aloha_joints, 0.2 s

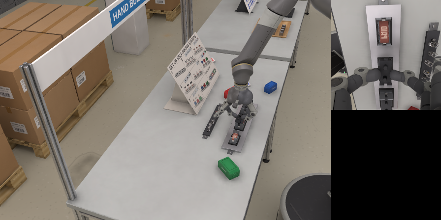R joints 29 48 9 106 -23 31 26, 541 -195 946, -1 -1 -100, 73 -68 0, 17, tips 0 -23 158, 30 108 170, 0 18 159, -30 95 176. Torso joints 944. Base. Camera 1157 1015 2028, -17 -78 -60, -96 27 -7
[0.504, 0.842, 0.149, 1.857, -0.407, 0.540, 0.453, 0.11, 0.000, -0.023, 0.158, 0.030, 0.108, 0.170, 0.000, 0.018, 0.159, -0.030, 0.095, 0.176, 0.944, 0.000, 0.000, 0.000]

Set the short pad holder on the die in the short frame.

[0.411, 0.878, 0.154, 1.789, -0.410, 0.576, 0.477, 0.01, 0.000, -0.018, 0.155, 0.030, 0.109, 0.170, 0.000, 0.012, 0.156, -0.030, 0.095, 0.176, 0.944, 0.000, 0.000, 0.000]
